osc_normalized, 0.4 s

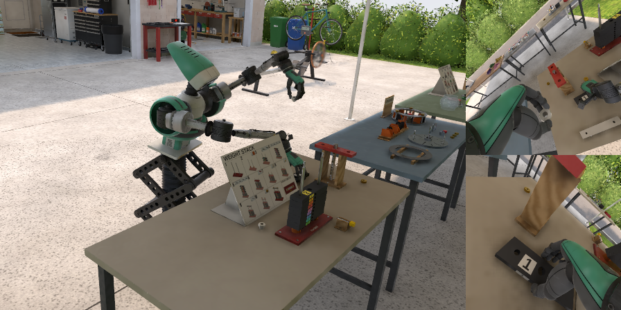R 661 49 20, 1 3 -100, 99 -15 0, 60, tips 15 12 125, 21 86 126, 4 88 126, -12 90 122, -27 88 109. L 559 223 383, 0 0 -100, -98 18 0, 20, tips 15 -30 124, 24 -64 126, 6 -65 125, -10 -43 56, -22 -42 51. Base. Camera 1160 -1909 907, -37 85 -37, 91 42 5

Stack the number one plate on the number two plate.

[0.002, 0.001, -0.008, 0.000, 0.000, 0.000, -0.44, -0.001, -0.003, 0.000, 0.000, 0.000, 0.000, 0.000, 0.000, 0.000, 0.000, 0.000, 0.000, 0.000, 0.000, 0.000, 0.000, 0.000, 0.000, 0.000, 0.000, 0.000, 0.89, 0.000, 0.000, 0.000, 0.000, 0.000, 0.000, 0.000, 0.000, 0.000, 0.000, 0.000, 0.000, 0.000, 0.000, 0.000, 0.000, 0.000, 0.000]
